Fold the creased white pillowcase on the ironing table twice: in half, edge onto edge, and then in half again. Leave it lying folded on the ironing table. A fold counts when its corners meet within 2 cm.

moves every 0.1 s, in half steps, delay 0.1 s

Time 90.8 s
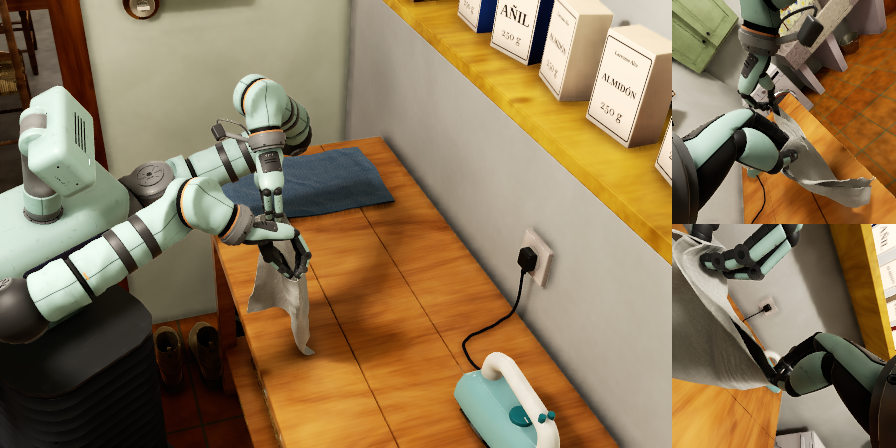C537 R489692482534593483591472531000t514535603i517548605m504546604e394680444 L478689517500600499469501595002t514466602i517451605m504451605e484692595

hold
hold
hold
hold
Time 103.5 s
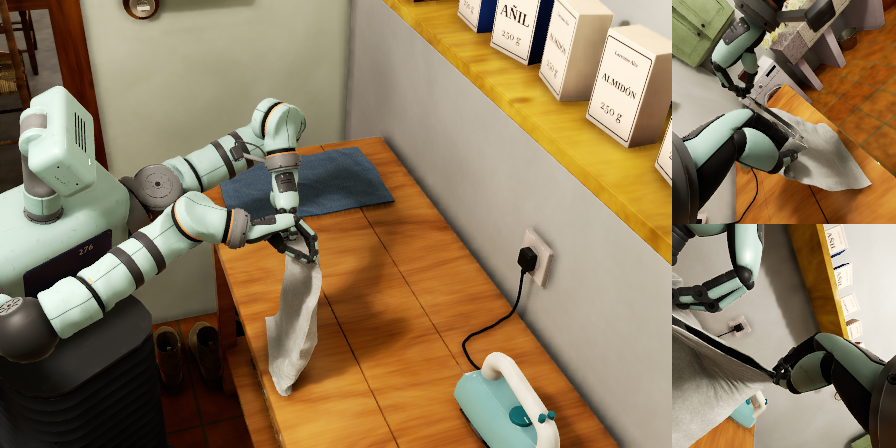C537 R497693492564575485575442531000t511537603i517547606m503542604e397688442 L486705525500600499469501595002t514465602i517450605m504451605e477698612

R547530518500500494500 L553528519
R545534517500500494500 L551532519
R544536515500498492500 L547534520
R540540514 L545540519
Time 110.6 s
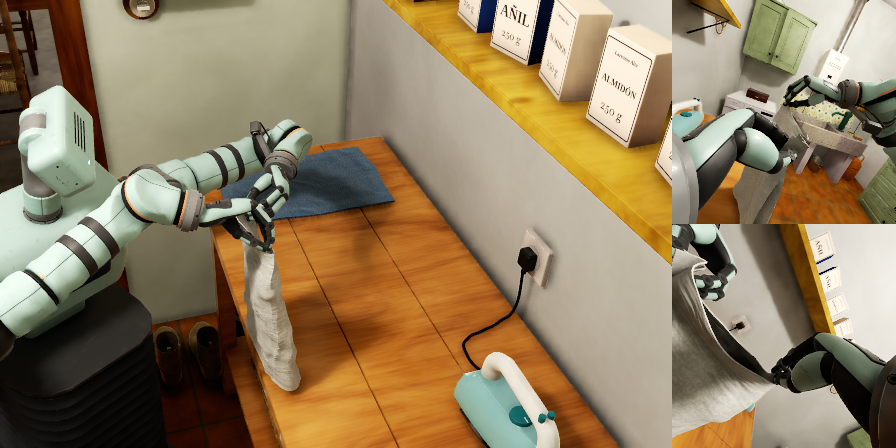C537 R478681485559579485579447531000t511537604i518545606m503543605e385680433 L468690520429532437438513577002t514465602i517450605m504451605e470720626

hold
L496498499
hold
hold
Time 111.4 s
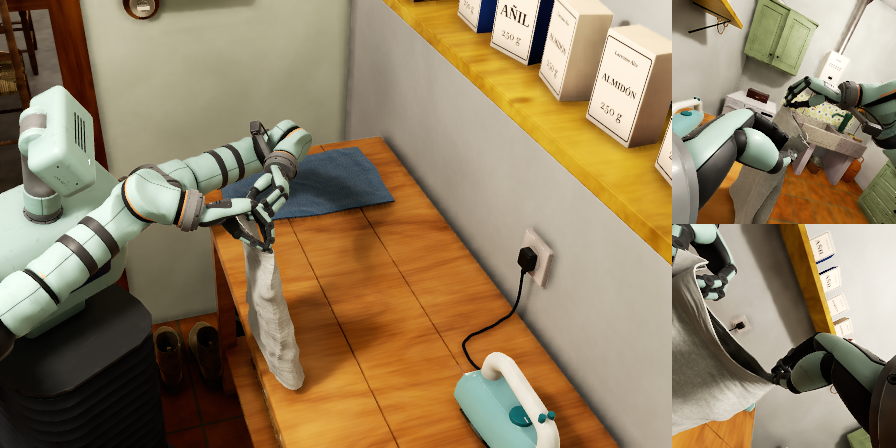C537 R478682485559579485579447531000t511537604i518544606m503542605e385680433 L468690520429531437437513577002t514465602i517450605m504451605e469720626

hold
hold
hold
hold
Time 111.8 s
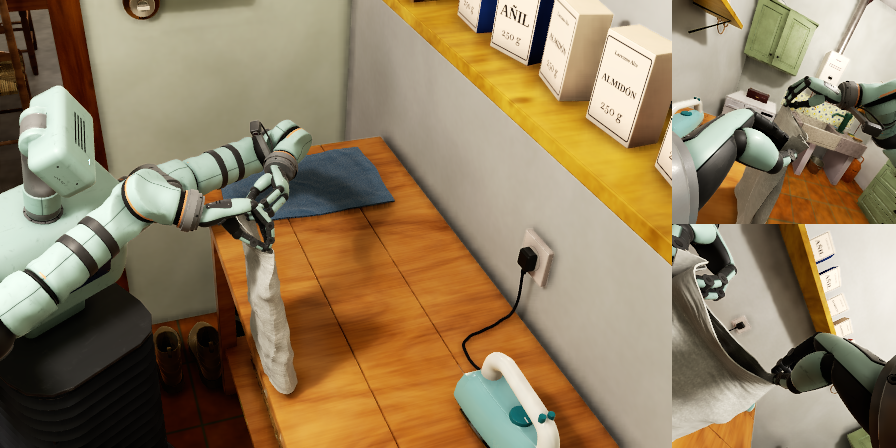C537 R478682485559579485579447531000t511537604i518544606m503542605e385680433 L468690520429531437437513577002t514465602i517450605m504451605e469720626

hold
hold
hold
hold
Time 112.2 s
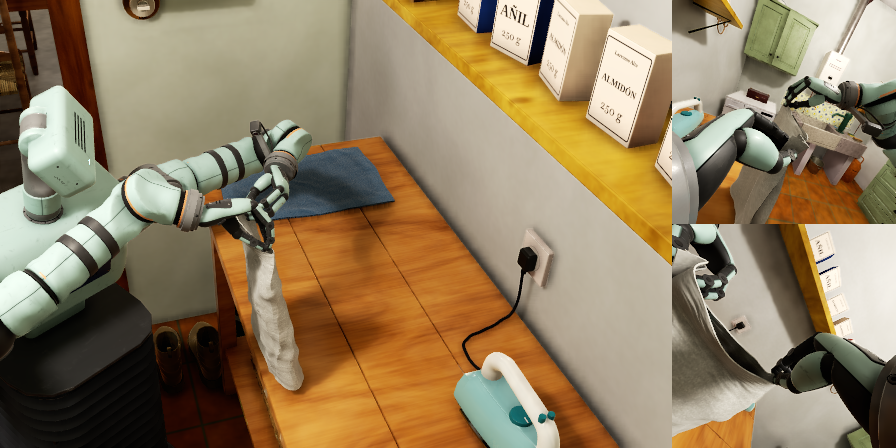C537 R478682485559579485579447531000t511537604i518544606m503542605e385680433 L468690520429531437437513577002t514465602i517450605m504451605e469720626

hold
hold
hold
hold
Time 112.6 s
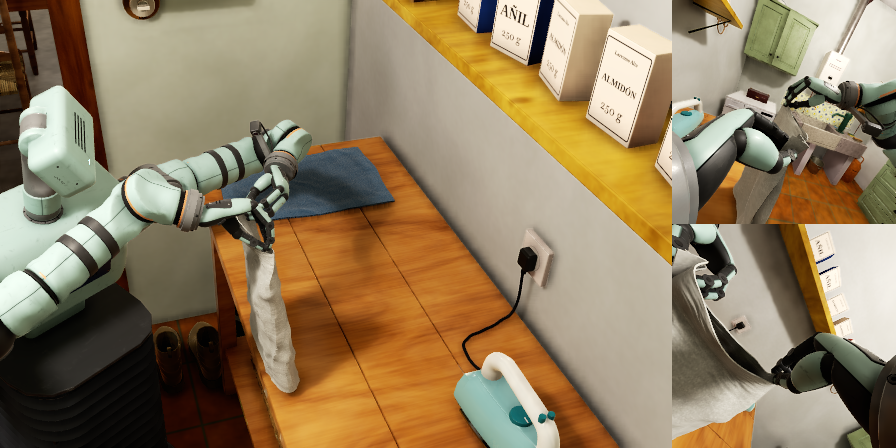C537 R478682485559579485579447531000t511537604i518544606m503542605e385680433 L468690520429531437437513577002t514465602i517450605m504451605e469720626

hold
R500500500 L500502500
R505506503500500498500 L505508503
R517512506499500496500 L515514506
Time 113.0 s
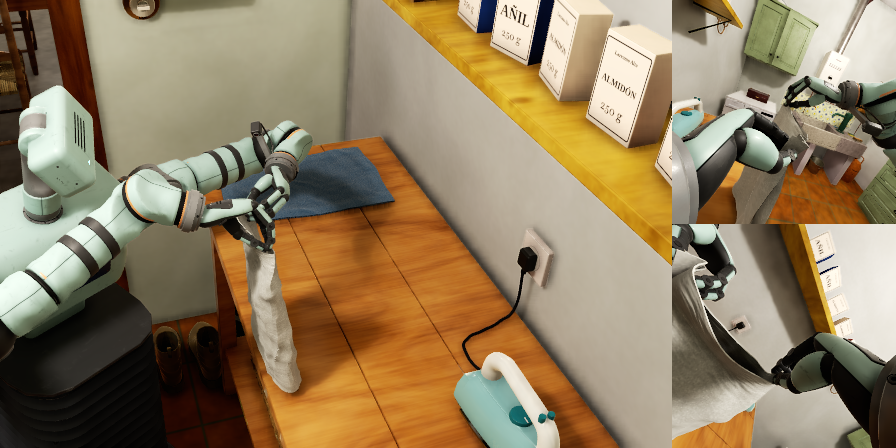C537 R479682486559579485579447531000t511537604i518544606m503542605e385680433 L469691520429531437437513577002t514465602i517450605m504451605e469720626

R527514509499500496500 L525518508
R534518513501500494500 L536522513
R541520516500500494500 L541522516
R545520517500500494500 L545522517e505534489
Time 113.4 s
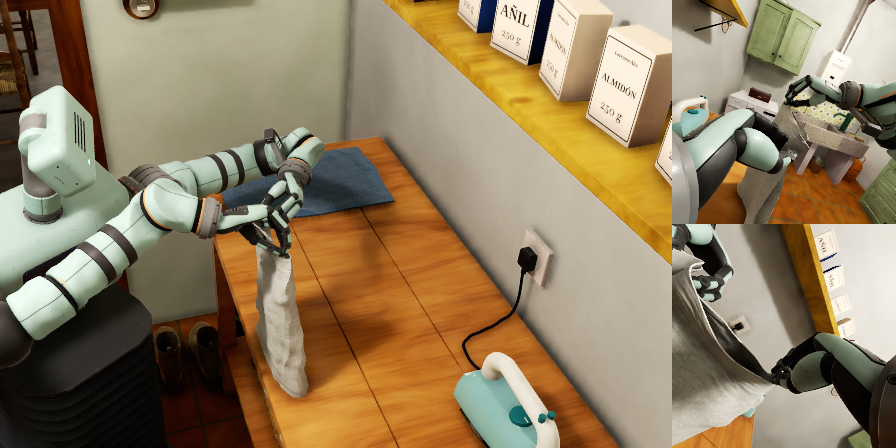C537 R486686488562577485577444531000t511537604i518544606m503542605e389684436 L476696523429531437437513577002t514465602i517450605m504451605e469725626

R547522518500500494500t503509497i499492497 L548522516e508536484
R547522518501498494500t503511496i499491496m500497498 L549524516e509534482
R546522515501498494500t503513495i499489495 L548524516502500499500e510538478
R546524515500500494500t503515494i498488495m501496498 L546524515506502493500e512524478
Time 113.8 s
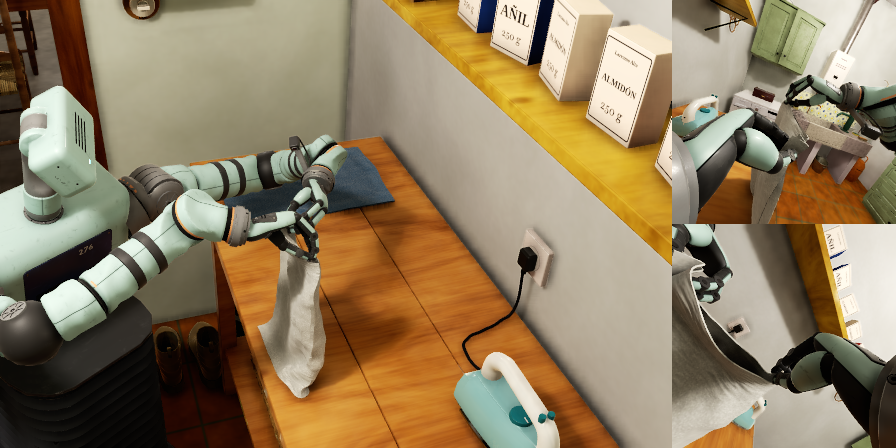C537 R498692492565575485575442531000t511537604i519544606m503542604e397689442 L487701527429531437437513577002t514465602i517450605m504451605e470733623

R543528517500500494500t503517493i498487494m501496498 L544526515510502486500
R541530516500500492500t504518492i498486494m501495498 L544526515514504479500
R540532514t503515494i498488495m500496498 L542528513517506473500
R538534514501500494500t503515493i495489495m500495498 L538530512520506470500
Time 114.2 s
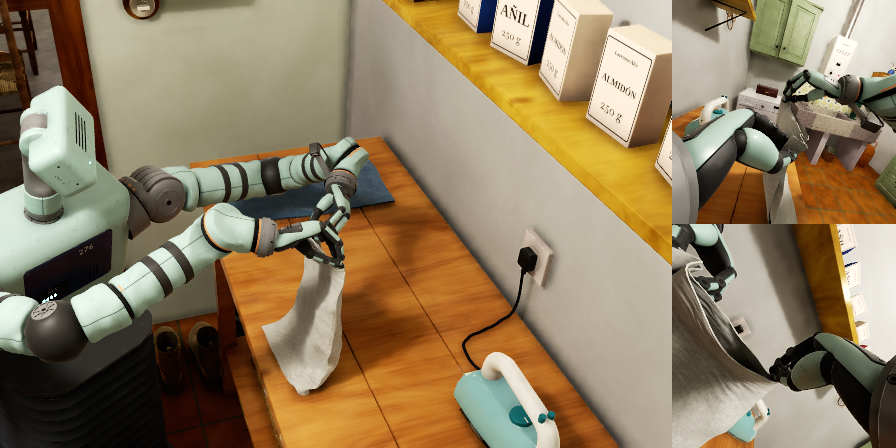C537 R508699496568572485572438531000t512541603i522541605m504542605e404695449 L498709530432545442442514580002t514465602i517450605m504451605e473734620

R536538513500500494500t502512494i495492496e522528534 L534534511520506468500
R532542512500500494500t503510495m500496498e519530532 L532538512520506470500
R530542512500500494500t504512494i499489495m500494497e519536532 L530540512520506470500
R527546509501500494500t504511495i498490496m500495497e517540529 L527542509520506470500
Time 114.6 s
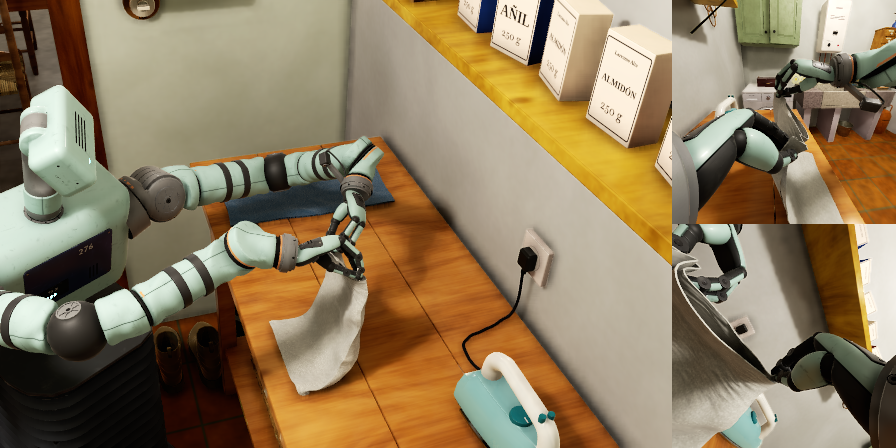C537 R517708499570569485570436531000t510540603i518542605m503543605e408701456 L507718533442567454449514585002t514465602i517450605m504450605e475730617

R523548508501500494500t503505499i499495498m501498499e514542526 L523544506520506470500
R517546506500500494500m501498499e511540523 L517544504522506468500
R511544505500500494500 L511540505522506468500
R507536504500500494500t503505498 L505532503520506470500
